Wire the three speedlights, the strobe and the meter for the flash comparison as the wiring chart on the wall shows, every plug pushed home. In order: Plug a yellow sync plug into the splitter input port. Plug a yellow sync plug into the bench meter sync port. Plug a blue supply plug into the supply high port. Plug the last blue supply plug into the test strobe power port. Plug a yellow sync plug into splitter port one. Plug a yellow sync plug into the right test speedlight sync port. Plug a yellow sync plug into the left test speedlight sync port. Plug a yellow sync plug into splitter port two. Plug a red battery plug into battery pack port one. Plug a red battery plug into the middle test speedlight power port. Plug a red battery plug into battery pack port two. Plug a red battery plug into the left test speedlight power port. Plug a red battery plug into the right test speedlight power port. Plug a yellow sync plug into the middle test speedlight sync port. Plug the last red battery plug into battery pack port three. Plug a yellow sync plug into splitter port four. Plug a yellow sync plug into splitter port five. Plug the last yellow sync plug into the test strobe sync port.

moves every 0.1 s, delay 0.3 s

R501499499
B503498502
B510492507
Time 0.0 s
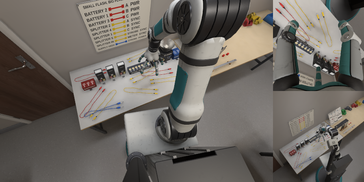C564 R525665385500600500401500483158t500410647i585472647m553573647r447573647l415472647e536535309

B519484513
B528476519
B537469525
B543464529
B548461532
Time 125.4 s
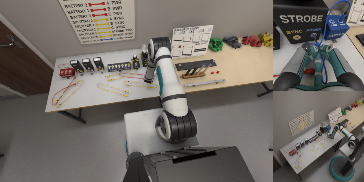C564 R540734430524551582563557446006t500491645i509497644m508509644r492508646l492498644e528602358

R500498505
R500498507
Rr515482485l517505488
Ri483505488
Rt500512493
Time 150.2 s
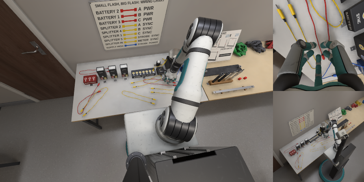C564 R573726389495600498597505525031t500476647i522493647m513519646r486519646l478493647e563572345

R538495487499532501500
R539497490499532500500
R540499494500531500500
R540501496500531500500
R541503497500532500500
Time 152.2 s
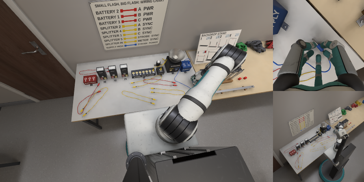C564 R642735394500599516495516401031t500476647i522493647m513519646r486519646l478493647e598595335

hold
hold
R499499499
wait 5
R499506496500497500500
R499514494500495500500
R499515495500496500500
R499511498
R499506501
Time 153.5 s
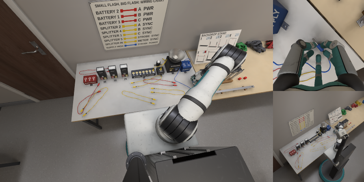C564 R641736394500599517497517401031t500476647i522493647m513519646r486519646l478493647e598595335

R499505503
R499502506
R499502507t500500501
R499502507t500500501m500499500
R499502505m500498500r502498500
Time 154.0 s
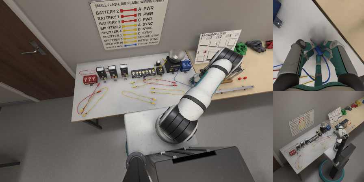C564 R641742394500599517501517401031t500477646i522493647m513519647r486519646l478493647e599600336

R498501502505500500500
R498500499511500500500t500499500
R499499496513500500500m499499500
R499499496513500500500
R499499497513500500500
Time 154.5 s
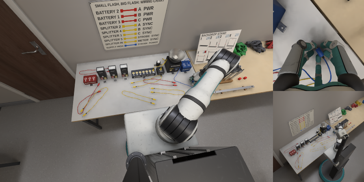C564 R641742398500598519501519402031t500477647i522493647m514519646r486519647l478493647e598602337

R500499496513500500500m498501501
R500499496512500500500r501501501
R499499496512500500500m498502501r502502501
R499499496513500500500m498503500
R499499496517500500500
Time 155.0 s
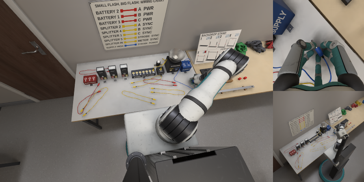C564 R641741397500591541501541409029t500476647i522493647m514517646r486517646l478493647e602598332

R499499495520500500500r502502500
R500499494522500500500r502502500
R500499494525500500500m497503500
R500499494524500500500r502502500
R500500496515500500500r502502500
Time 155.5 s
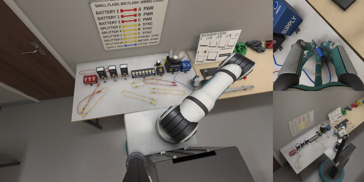C564 R641740396499577564500564423030t500476647i522493647m514518647r486518647l478493647e607600327

R499501498506500500500
R499501500502500500500r503503500
hold
R499501502m498504501r503504500
R498501507
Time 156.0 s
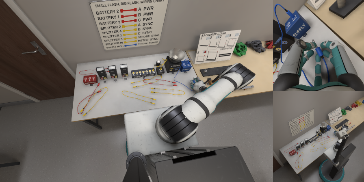C564 R642739395499555584500584445029t500476647i522493647m513517646r485517647l478493647e613609322

R498502513m498504501
R498503516r504504500
R499503514
Rr504504500
R498503503m498505501
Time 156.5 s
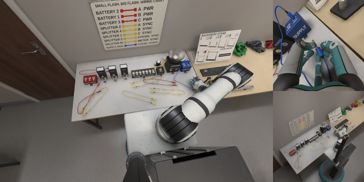C564 R642739398499554584500584446030t500476647i522493647m513518647r486518647l478493647e612610323

hold
hold
Rm498505500r503505500
hold
hold
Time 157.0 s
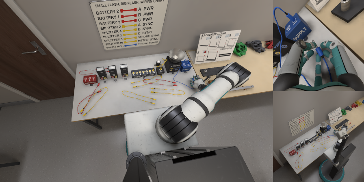C564 R642739401499555584500584445030t500476647i522493647m514518647r486518646l478493647e611610325

hold
Rt500499500i501500500m499507501r502507501l499500500
hold
Rm499507501r502507501
Ri501500500m499507501r501507501
Rm499507501r501507501
hold
Rm499508502r501508502
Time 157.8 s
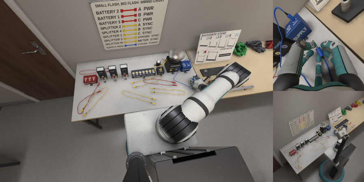C564 R642739401499555584500584445031t500476647i523493647m514519646r487519646l477493647e611610325

hold
Rr500508502
hold
Rm500507502
Rr500507502
hold
Rm500507501
Rt500502500i498500500m500503501r499504501l503501500
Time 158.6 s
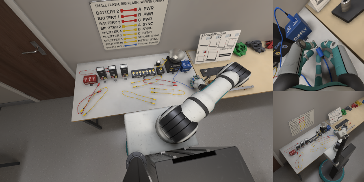C564 R642738401499555584501584445032t500476647i523493647m514520647r486520646l477493647e611610325

Rt500506500i495502500m500501500r499501500l506502499
Rt500509500i491503500m501500500r499501500
Rt500506500i495502500l506502500
Rt500506500i494502500m500502501r500503501l505501500
Rt500501499i495501499l505501500
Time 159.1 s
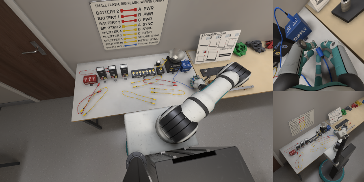C564 R642739401499555584500584445030t500478647i522493647m514519646r486519646l480493647e611610325

Rt500507496i491503495m494495497r505495497l508503495
Rt500517489i477507483m484482486r515482487l522508484
Rt500526481i467511470m477472473r522473474l532511470
Rt500525480i466511467m476472470r523472471l533510468
Rt500521483i469508470m476475472r523476473l531507471
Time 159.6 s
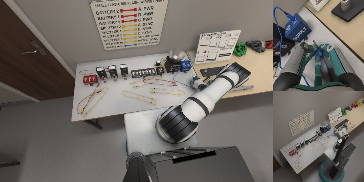C564 R642739401499555584500584445023t500485647i513496647m514517646r486517645l487495647e611611325

Rt500520484i471507473m478476474r521477475l528506474
R499499499t500492505i508495506m503507505r498508505l492495506
R499493499497500500500t500494505i507495506m501504505r499505505l494496506
R499486499494500500500i506496505m500503504r500504505
R499482500494500500500t500500501m498499502r502501503
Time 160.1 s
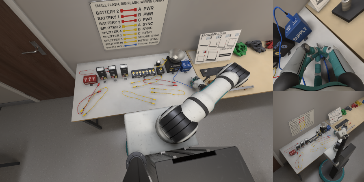C564 R641739401499554584500584446006t500493642i505501640m509509642r490509641l494500640e611611325

R499482500494500500500m497497500r503497501
R499488499t500507497i492502496m495493496r505493496l508502496
Rt500501499i500499500m498498499r502497499l500499500
Rt500499500i501499501l499499501
Ri502499501m500500501
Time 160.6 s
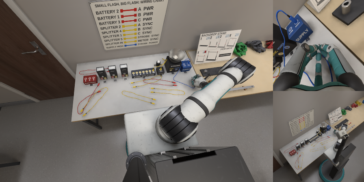C564 R641733401499561579500579439014t500487647i512496647m509512647r491513647l488496646e609602325

hold
Rt500501500
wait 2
R500498499498499502500t500497500i503499500m502503500r498502500l497499500
R500497499496497505500t500493500i507498500m504505500r496505500l493498500
R501497499493496507500t500491500i510497500m506508500r494508500l490497500
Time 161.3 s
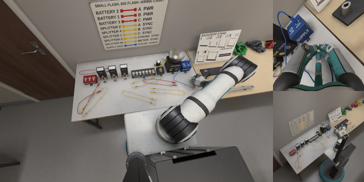C564 R641732401499562579500579438010t500487647i512496647m507511647r492511647l488496647e609601325

R500498498490495508500t500493500
R500498498488495507500
R500499499486495506500
R500499499485496504500
R500500499484497501500
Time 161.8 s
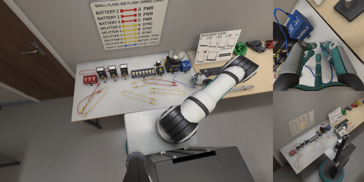C564 R641732400487570570496570429028t500478647i521493647m513518647r487518646l479493647e609600325

R499500499483498499500
R499500498483499497500
R499500498483500495500
R499500499483500493500
R499501499484501491500
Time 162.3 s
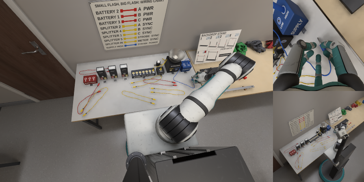C564 R641733399481586547499547412031t500477647i522493647m514519647r486519647l478493647e606599328

R499501499486501490500
R498501499490501491500
R499501499493501493500
hold
hold
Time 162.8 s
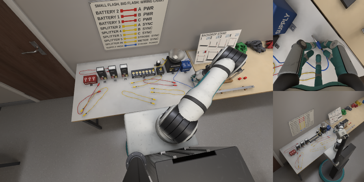C564 R642734398495598521503521402031t500477647i522493647m514519647r486519647l478493647e599597334

hold
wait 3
R498502502
R497505504499500499500
R498508503
R499509502500500500500
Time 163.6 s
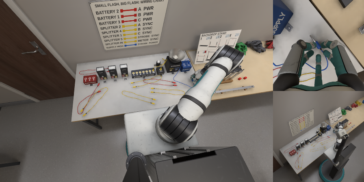C564 R642735398499599517503517401031t500477647i522493647m514519647r486519647l478493647e597597336

R499510500
R500508500
R499507501
R499504504
R499502506
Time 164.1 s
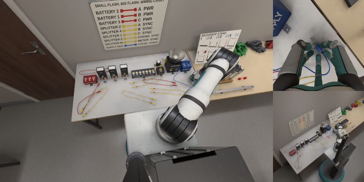C564 R641739400500599516503516401031t500477647i522493647m514519647r486519647l478493647e597602338

R499502507t500502500i498501500r501499500l502501500
R499502507t500501499i499500499m499498499l501500499
R499501505501500500500t500501499i497501498m497496498r503497498l503501498
R498500501507500500500
R498499498514500500500t500501500
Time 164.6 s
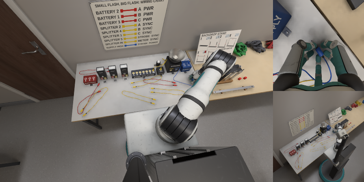C564 R641742403500599516503516401031t500478646i522493647m514520647r485520647l478493647e597606339

R499498496515500500500i499500500l501500500
R500498496514500500500
R500497496513500501500
R500497496513500501500
R500498497513500500500
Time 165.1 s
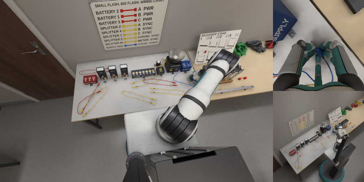C564 R641742404499595531503531405027t500479646i519494645m514516646r486517645l481494645e598603337

R500498496513500500500
R499497496514499500500
R500497496516500500500
R500498496519500501500
R501498496517500500500
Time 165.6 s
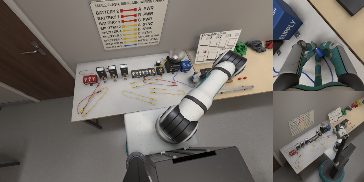C564 R641741403499586552502552414027t500480646i519494645m514516646r486517646l481494645e603601332

hold
R499498499503500500500
R498499500
hold
Rt500506497i491503496m492493495r508492495l509503496
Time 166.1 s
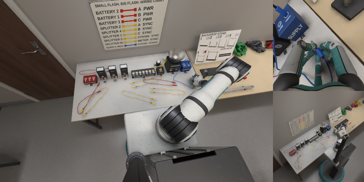C564 R641740402498570572502572430027t500480646i519494645m514516646r486517646l481494645e607605328

Rt500517490i478507486m484481485r516481485l522507486
Rt500525483i468511474m477472473r523472473l532511474
Rt500525482i472509476m476473471r524473472l529509475
Rt500518487m476478474r524477474
Rt500515489i474508478m476477474r524478475l527508477
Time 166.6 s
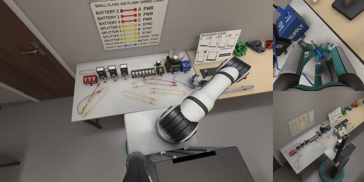C564 R641740402498569572502572431020t500483644i512496642m513512644r487513644l487496642e608605328

R500495499
R500489499r524478474
R499483499t500516488i473509477m476477472r524477473l527509476
R499481499
R499484499
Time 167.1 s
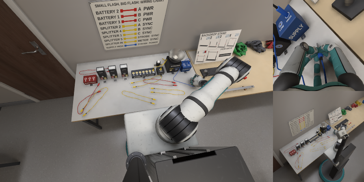C564 R641739402498569572502572431009t500492639i509497640m513507642r487507642l491497640e608605328

R499492499
Rl528509475
hold
hold
R496490499501499500500
